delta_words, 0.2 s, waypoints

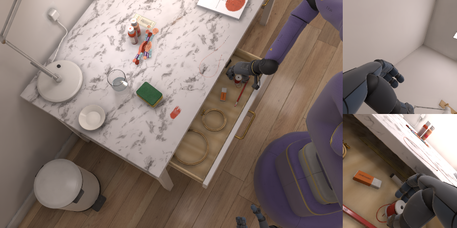R 200 1300 626, 0 100 0, -86 0 51, 37, tips 17 14 106, 26 67 107, 7 67 107. L 158 1033 42, -46 -38 80, 71 38 59, 45, tips 16 -10 106, 26 -70 107, 7 -70 107. Camera 1976, -7 94 34, 100 7 0

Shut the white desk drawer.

R open 1t500500500i500500500m500500500 L close 1t500500500i500500500m500500500
